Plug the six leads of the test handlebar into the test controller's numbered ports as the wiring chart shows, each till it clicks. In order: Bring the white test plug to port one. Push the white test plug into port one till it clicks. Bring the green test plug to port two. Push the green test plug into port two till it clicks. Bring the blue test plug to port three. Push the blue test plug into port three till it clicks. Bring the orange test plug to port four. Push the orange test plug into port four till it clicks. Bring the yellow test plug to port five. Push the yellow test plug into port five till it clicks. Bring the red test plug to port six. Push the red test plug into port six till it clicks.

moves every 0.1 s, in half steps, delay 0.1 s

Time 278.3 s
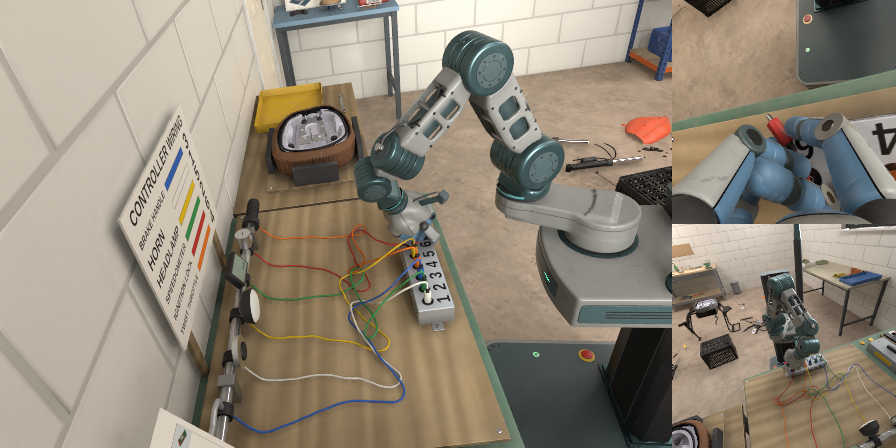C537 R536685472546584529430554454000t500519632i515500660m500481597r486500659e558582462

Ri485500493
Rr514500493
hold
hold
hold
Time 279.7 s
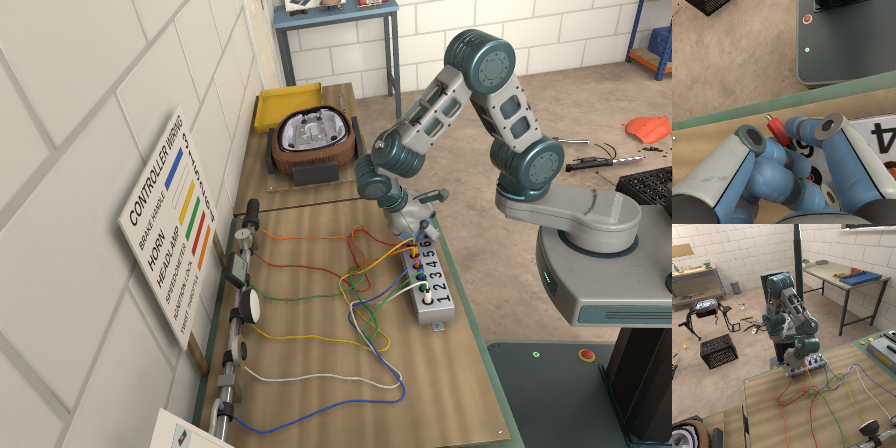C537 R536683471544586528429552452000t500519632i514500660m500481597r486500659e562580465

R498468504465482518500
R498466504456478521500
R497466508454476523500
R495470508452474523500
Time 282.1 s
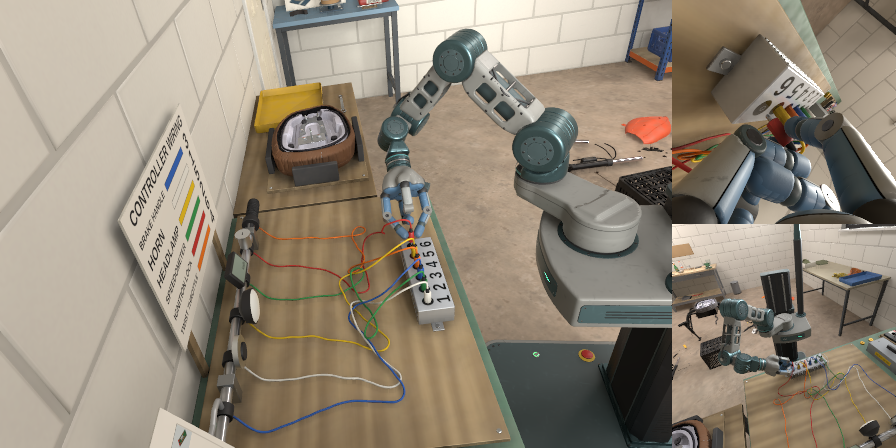C537 R526679469504552415503414448000t500519632i514500660m500481597r486500659e562598518

R500510502498500500500
R500508500
R500508500
R500508500
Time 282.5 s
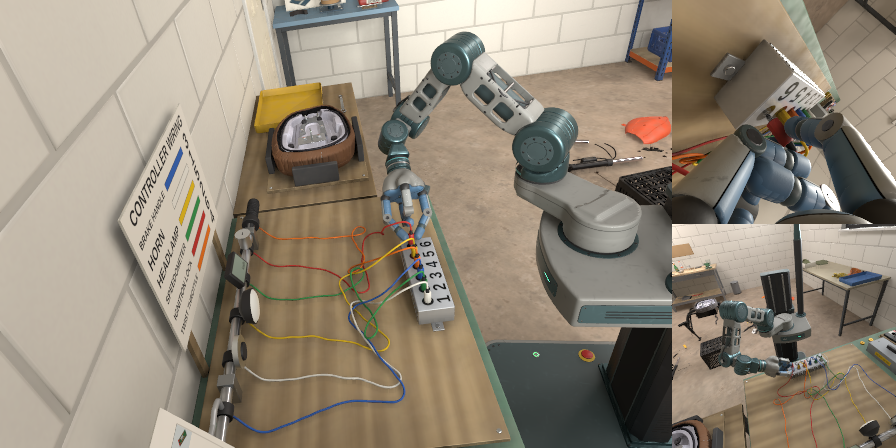C537 R526681469504551414503414449000t500519632i514500660m500481597r486500659e562600519

R500508500
R500508500
R498510500
R498510500
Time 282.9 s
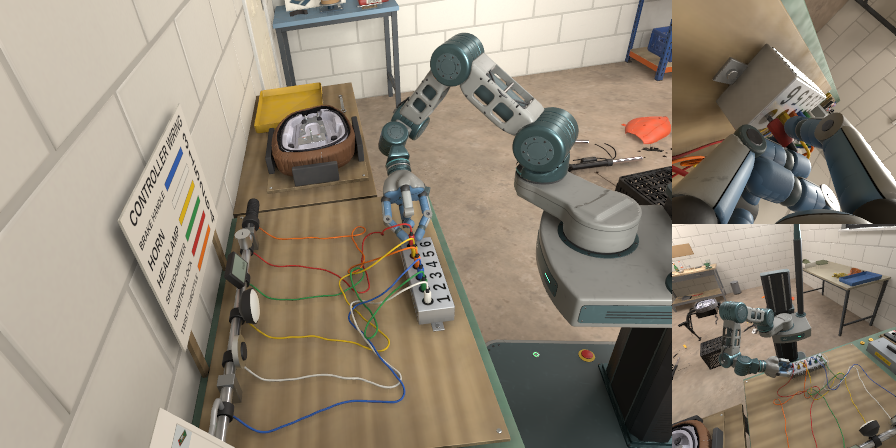C537 R526682470504551414503414449000t500519632i514500660m500481597r486500659e561600519

R498510498
R500508496
R500506496
hold
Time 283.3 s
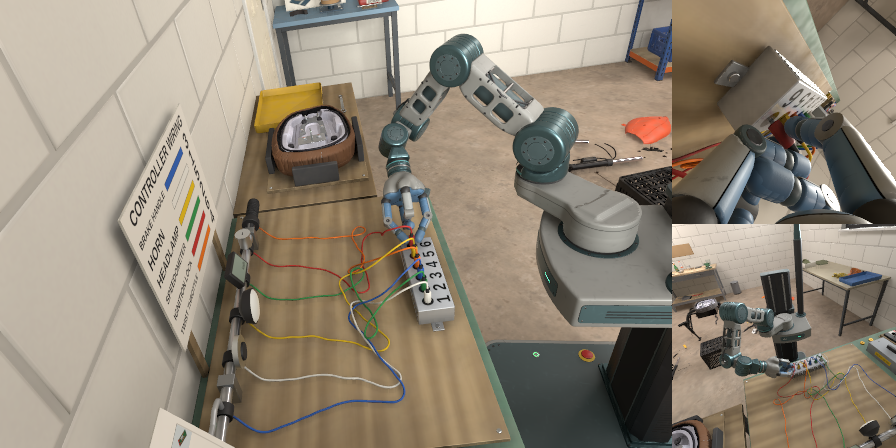C537 R526683469504551414503414449000t500519632i514500660m500481597r486500659e561601520

hold
Ri503500500r494500500
Ri505500500
Ri506500500r494500500
Rr495500500
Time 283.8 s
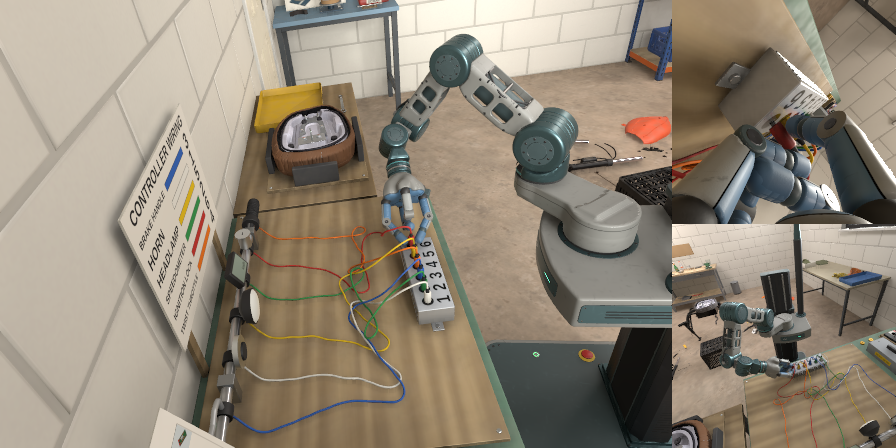C537 R526684469504551414503414449000t500519632i518500660m500481597r481500659e561601519

R500500498i501500499r499500499
hold
Ri500500498
hold
hold
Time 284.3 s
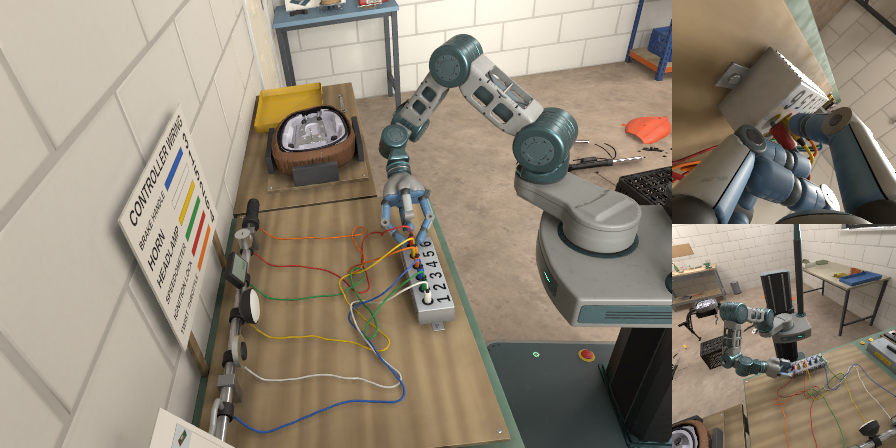C537 R526684469504551414503414449000t500519632i519500658m500481597r480500658e561601519

R500494500
R500488500
R500482498502500500500
R500478498504500500500
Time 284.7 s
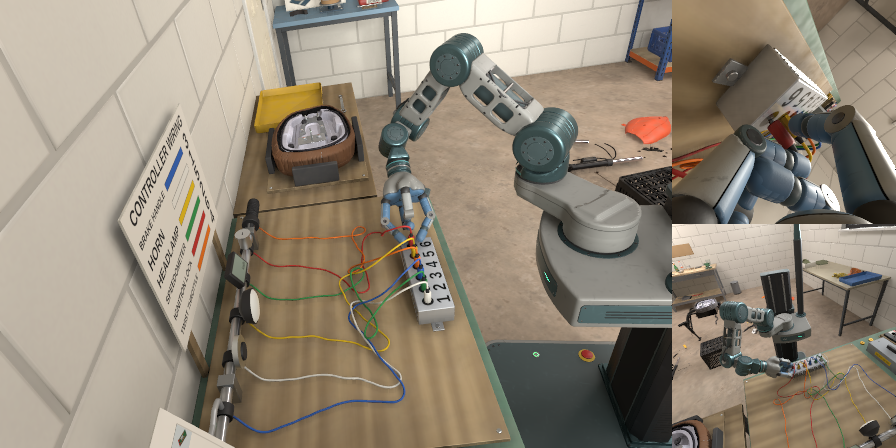C537 R526682469504551414502414449000t500519632i520500658m500481597r480500658e562599518

R500480498
R498484500
R498492500
hold
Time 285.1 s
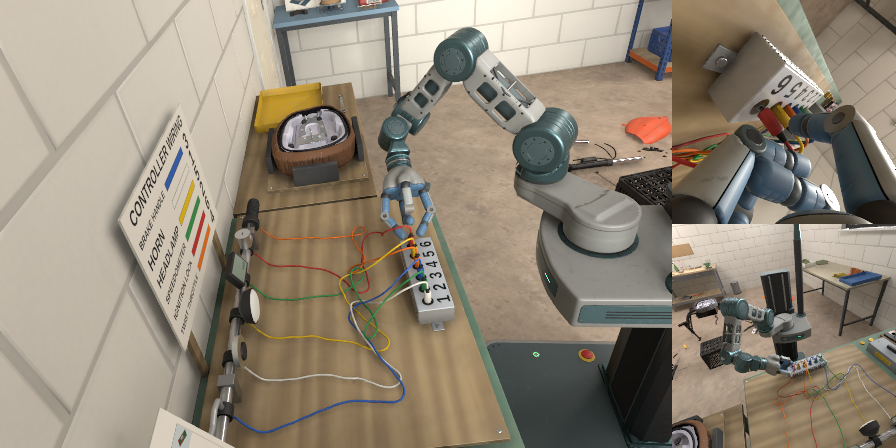C537 R526678468504553415503415447000t500519632i520500658m500481597r480500658e563597517

R500500500500500500500
R500500500
hold
Ri494500500r506500500
hold
Ri494500500r506500500
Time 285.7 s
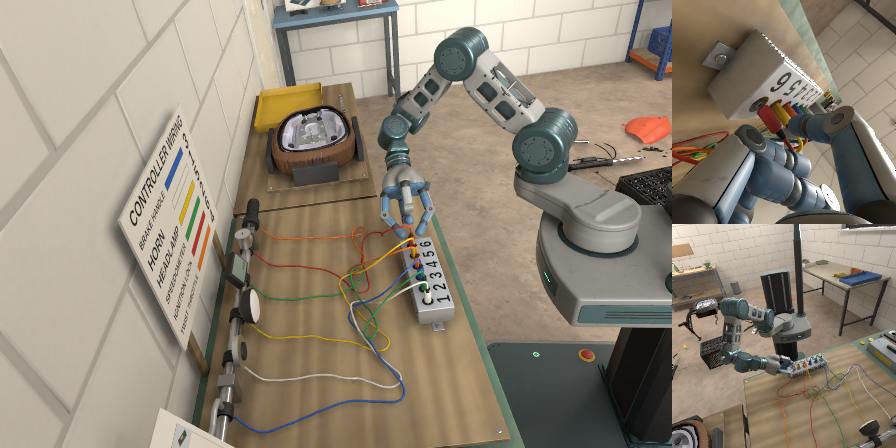C537 R526678468504553415503415447000t500519632i517500658m500481597r482500658e563597517

Ri492500498r508500498
Ri493500498r508500498
hold
Ri494500498r507500498
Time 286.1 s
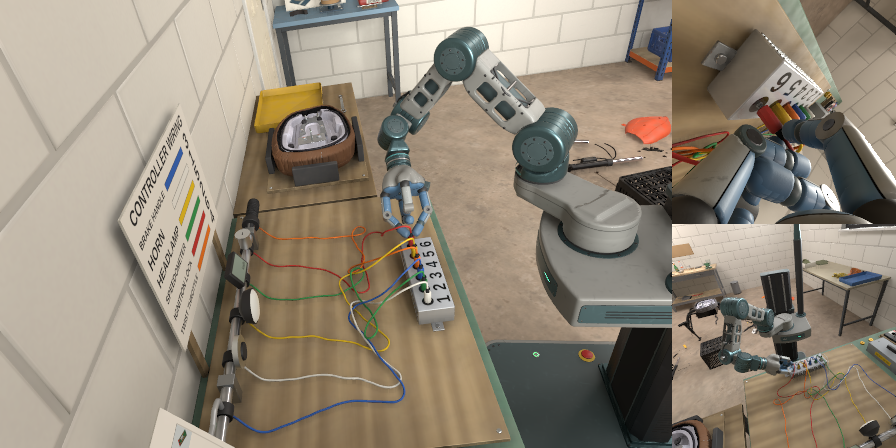C537 R526678468504553415503415447000t500519632i511500657m500481597r489500657e563597517

Ri491500497r510500496
Rr511500496
Ri489500495r512500494
Ri487500493r514500492
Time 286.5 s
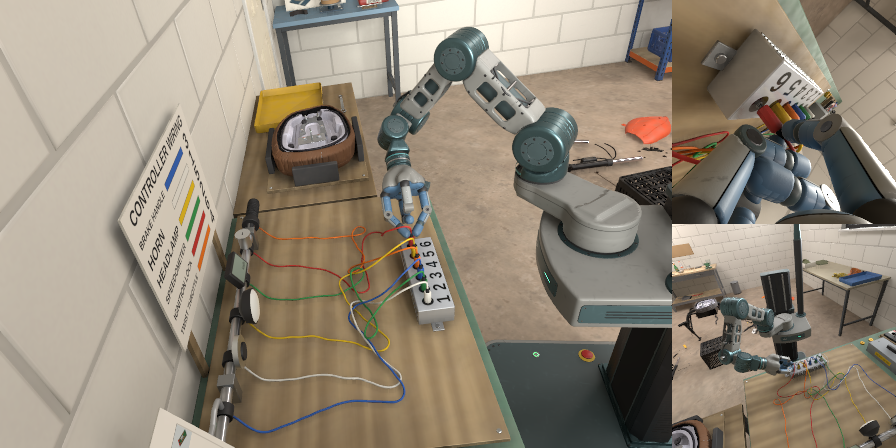C537 R526678468504553415503415447000t500519632i511500658m500481597r490500658e563597517

Ri486500492r513500493
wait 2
R500504500
R500506500
R500510500
R500514502
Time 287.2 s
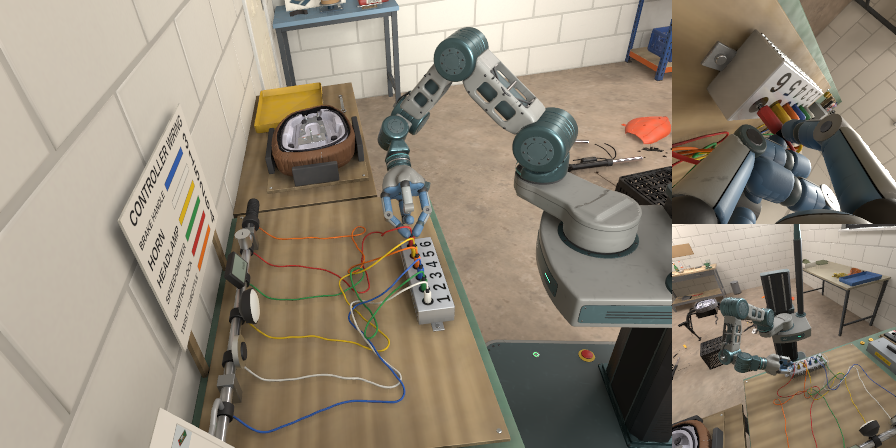C537 R526678468504552415503415448000t500519632i510500658m500481597r490500658e563597517

R500518502
R498520502i496500497r504500497
R498520502i493500496
R498520502i491500495
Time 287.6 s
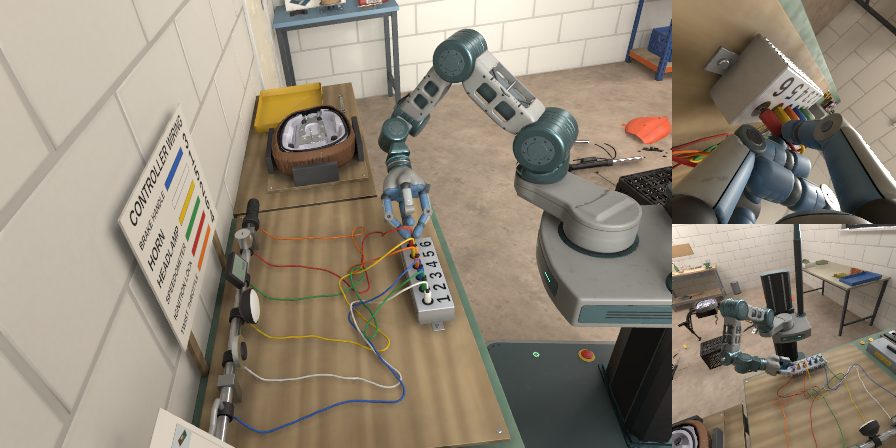C537 R526680469504552415503415448000t500519632i511500657m500481597r488500658e562598518

Ri488500493r508500495
Ri487500493r513500493
Rr514500492
hold
hold
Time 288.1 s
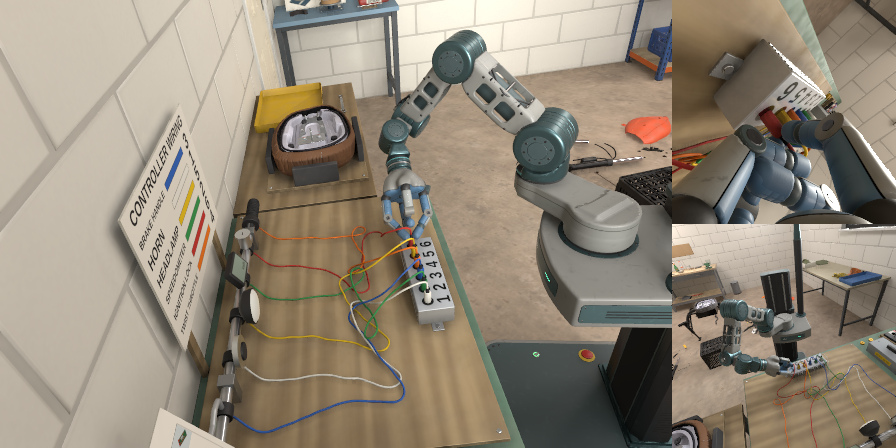C537 R526681469504552415503415448000t500519632i510500657m500481597r488500657e562599518

Ri506500500r494500500
hold
Ri506500500r494500500
Ri506500500r494500500
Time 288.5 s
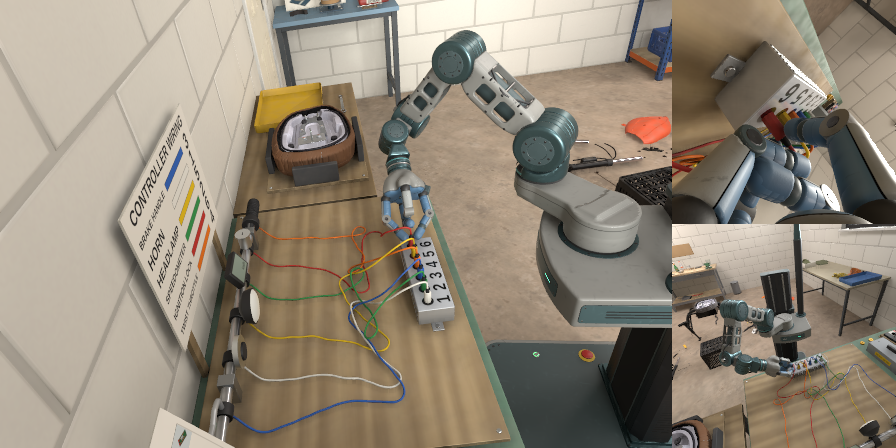C537 R526682469504553415502415447000t500519632i516500657m500481597r483500657e562599518

Ri506500499
Ri506500499r499500500
Ri503500500
Ri500500501
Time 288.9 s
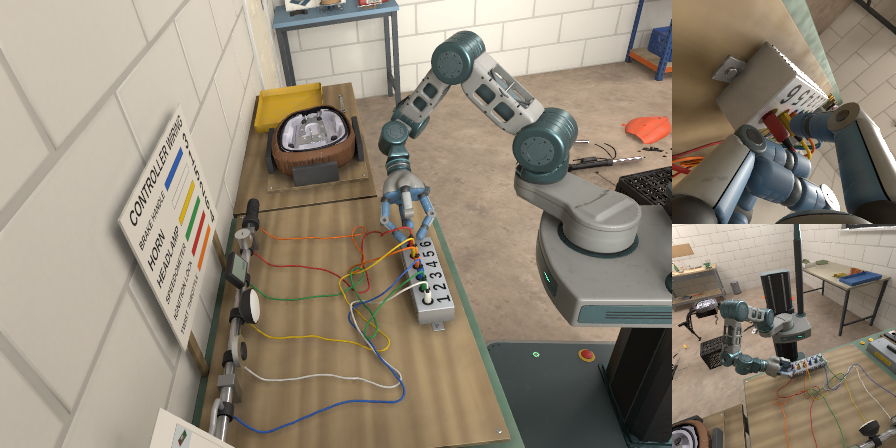C537 R526682469504553415503415447000t500519632i521500656m500481597r480500657e562599518

hold
hold
R499496508
R499488518r499500500
R498480530
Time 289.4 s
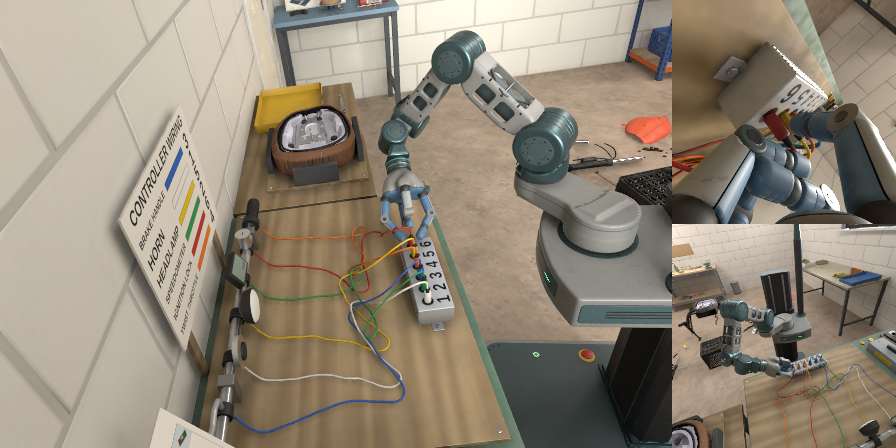C537 R526681470504553415503415447000t500519632i521500657m500481597r481500657e562599518

R500472536
R497460538
R498454536
R498464526e498490498
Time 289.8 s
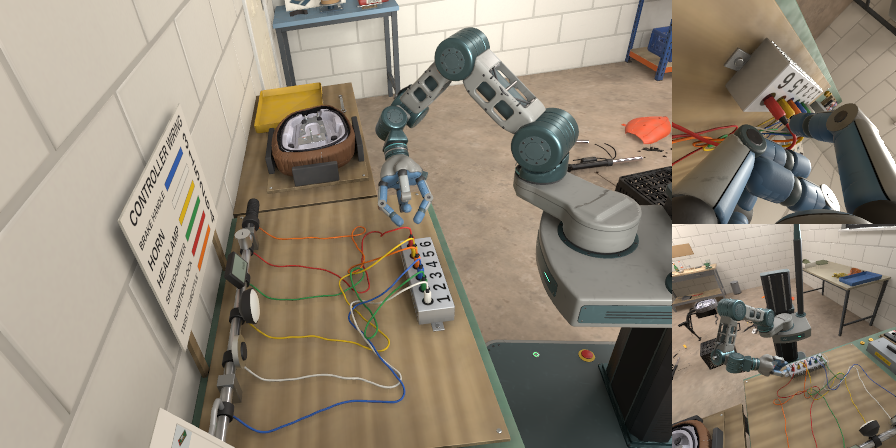C537 R526674477504553415503415447000t500519632i521500657m500481597r480500657e564598521

R499480512e489488487
R500494498
hold
hold
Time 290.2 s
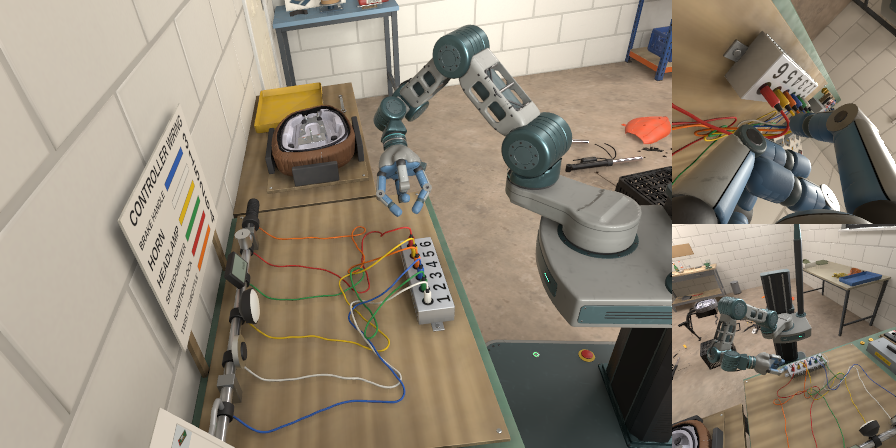C537 R526670480504553415503415447000t500519632i521500657m500481597r480500657e563596520

hold
hold
R500496500502504500500t500477517i508500500m500526549r491500500
R500490502502508500500t500444525i520500500m500554559r479500500
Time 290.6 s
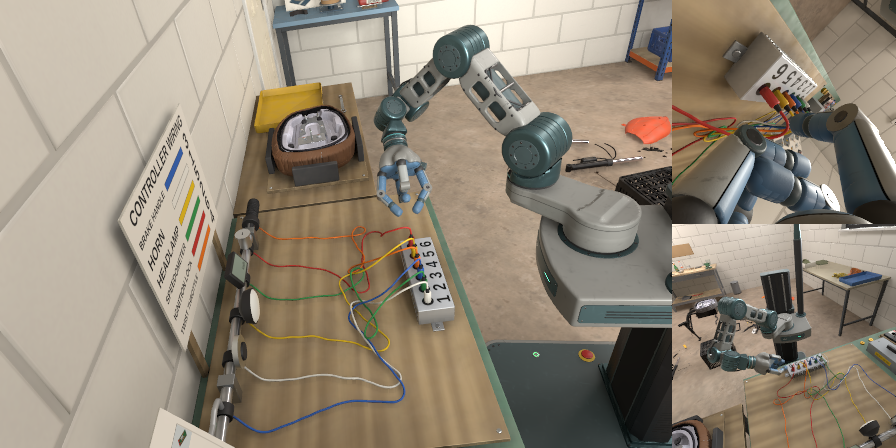C537 R526670480503553415502415447000t500515636i522500657m500480599r478500657e564596519

R500480502504514500500t500433522i530500500m500563557r470500500
R500472504504520498500
R500468502504524498500i515500500m500539511
R500466504504526498500
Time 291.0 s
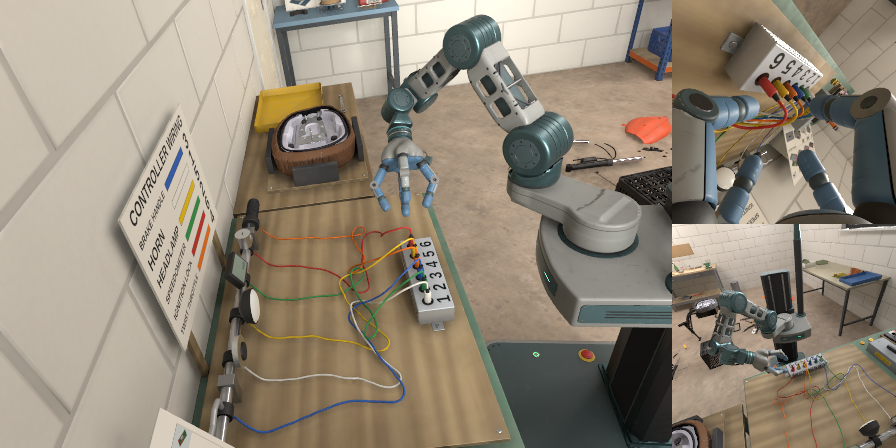C537 R525665480492556417494417445072t500450658i550500657m500541656r450500658e571589516

R498466504504526500500
R498464502506526500500
R500464502506526498500
R500466502504526498500
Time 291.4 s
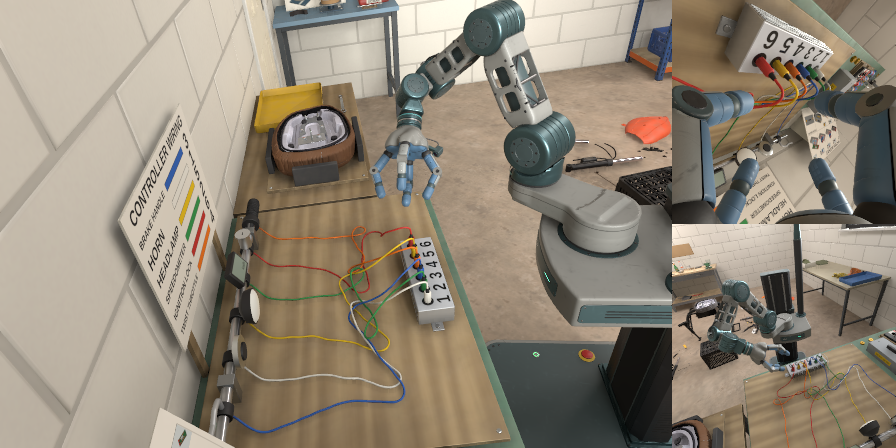C537 R524658481477559423483419443084t500449658i551500657m500551657r449500657e581581509

R498468504504524500500
R498470502504522500500
R500478500502518498500
R500486500502512498500
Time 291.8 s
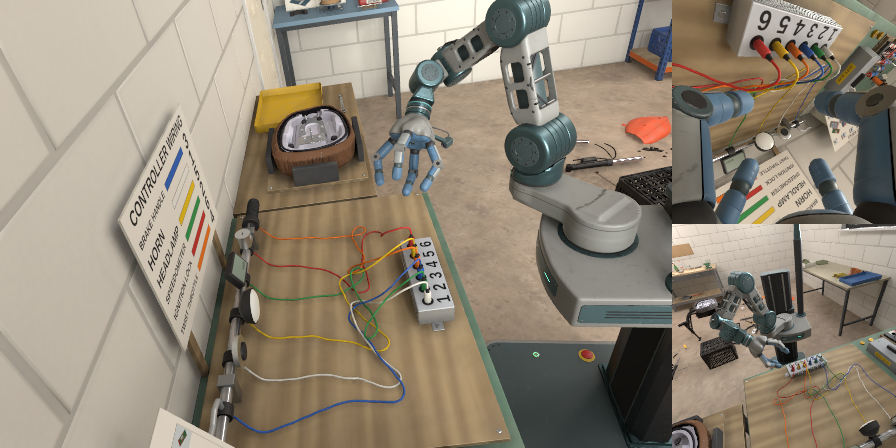C537 R524652482465561429473421445084t500449658i551500657m500551657r448500657e589576501

R498492502
hold
R500500500
hold
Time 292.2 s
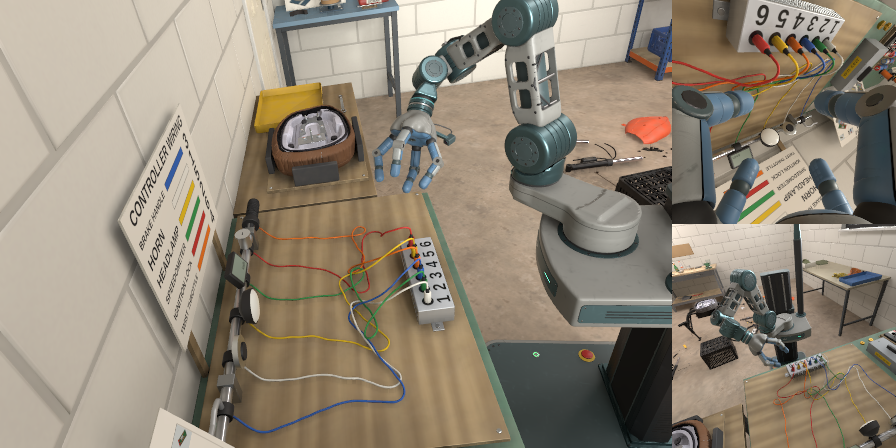C537 R524651482464562430471421445084t500449658i551500657m500551657r448500657e590576500

hold
hold
hold
hold
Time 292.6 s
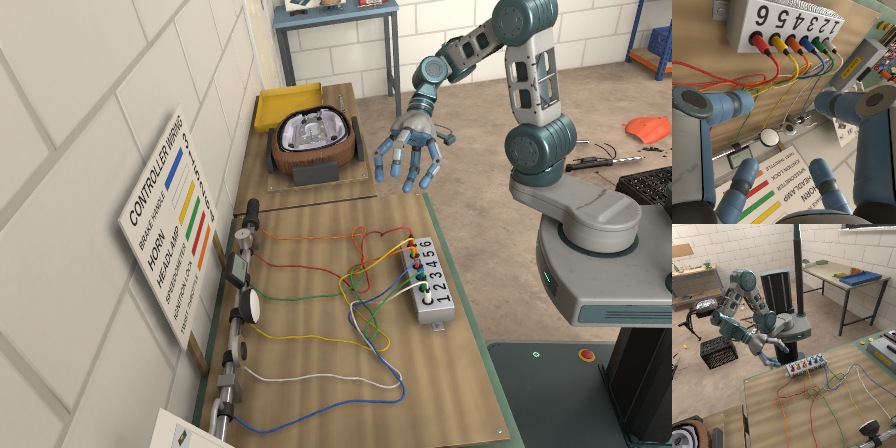C537 R524651482464562430472421445084t500449658i551500657m500551657r448500657e590576500

hold
hold
hold
hold
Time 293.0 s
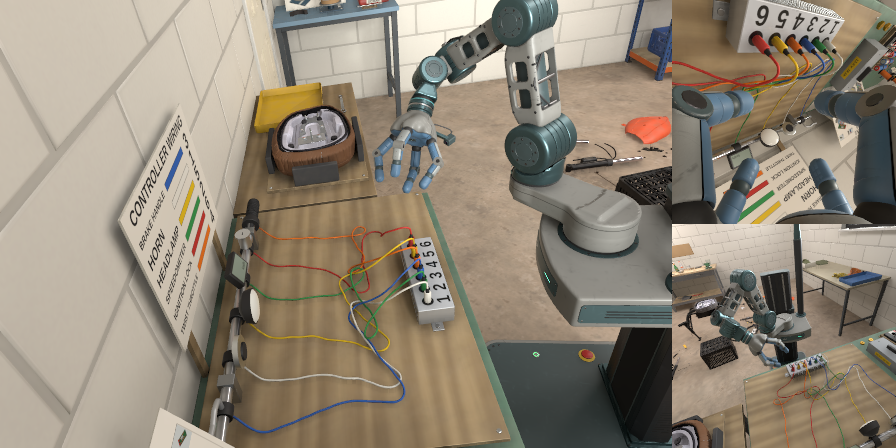C537 R524651482464562430472421445084t500449658i551500657m500551657r448500657e590576500

done
